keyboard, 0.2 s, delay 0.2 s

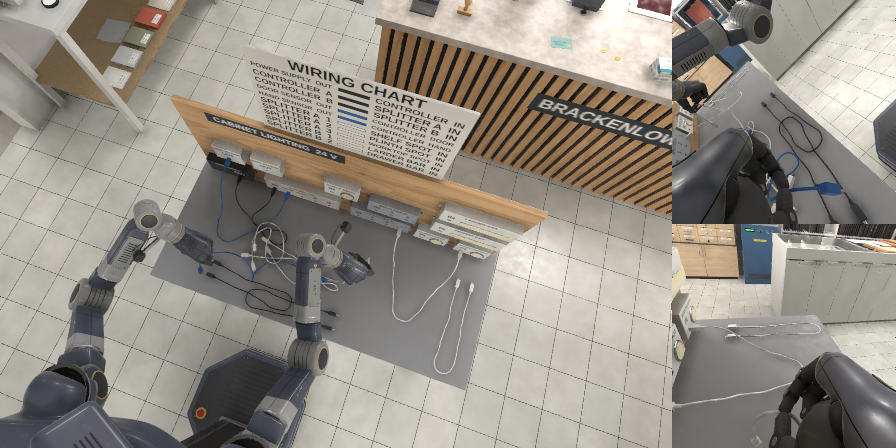R 95 1248 282, 38 87 33, 65 0 -76, 0, tips 18 38 106, 19 50 108, 7 45 63, -10 43 56, -22 42 51. L -400 1227 292, 0 100 1, -87 0 49, 0, tips 17 -39 107, 19 -52 108, 6 -45 63, -10 -43 56, -22 -41 51. Base. Camera 1402, 0 95 31, 100 0 0

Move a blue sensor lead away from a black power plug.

L> a22 f31 w5 e1
